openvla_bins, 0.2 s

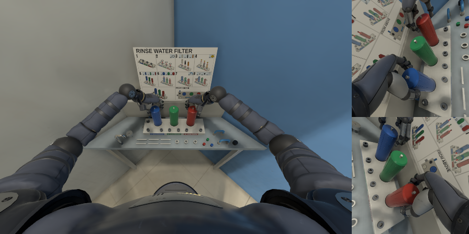R 105 -39 717, 2 58 82, -71 -57 42, 63, tips 15 7 125, 24 86 126, 7 85 126, -10 40 64, -21 39 59. L -125 -42 718, -1 57 82, -81 48 -34, 63, tips 15 -8 124, 24 -86 125, 6 -86 125, -10 -40 65, -21 -39 58. Base. Head 0 55. Camera 737, 0 -57 -82

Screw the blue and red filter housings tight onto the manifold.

128 128 128 126 85 69 168 128 128 128 128 128 128 128 128 128 128 128 129 128 128 128 128 127 128 127 85 67 168 128 128 128 128 128 128 128 128 128 128 128 128 128 128 129 128 128 128 128 128
